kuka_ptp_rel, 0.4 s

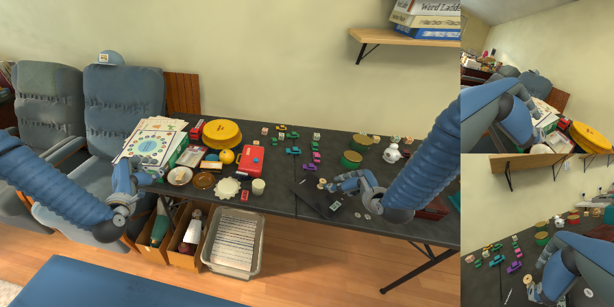R joints 108 6 -6 105 -11 53 64, 761 -307 95, 47 52 -71, 74 -68 -1, 31, tips 27 34 198, 27 112 200, 11 70 119, -18 64 106. L joints 98 55 18 127 -26 97 19, 605 449 190, 85 -23 -48, -42 -84 -35, 14, tips 27 -43 198, 29 -96 200, 11 -70 119, -19 -64 107. Torso joints 323. Camera 103 20 765, 74 16 -66, 21 -98 0

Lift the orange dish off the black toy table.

R: PTP_REL {A1 0.12, A2 -0.58, A3 -0.09, A4 0.08, A5 1.22, A6 -0.61, A7 -0.52}
R: GRIP(29.8)
R: SET_thumb({thumb_x 0.0, thumb_y -1.6, thumb_z 0.1})
R: SET_index({index_x 0.3, index_y 3.5, index_z 0.1})
R: SET_middle({middle_x 0.1, middle_y 0.2, middle_z 0.9})
R: SET_ring({ring_x 0.0, ring_y 0.0, ring_z 1.2})
L: PTP_REL {A1 -5.55, A2 -9.86, A3 10.18, A4 -1.55, A5 18.33, A6 7.48, A7 -7.29}
L: GRIP(0.0)
L: SET_thumb({thumb_x 0.6, thumb_y -8.5, thumb_z -1.9})
L: SET_index({index_x 1.4, index_y 9.1, index_z -1.8})
L: SET_middle({middle_x 0.2, middle_y -0.3, middle_z -3.4})
L: SET_ring({ring_x -0.6, ring_y -0.8, ring_z -2.7})
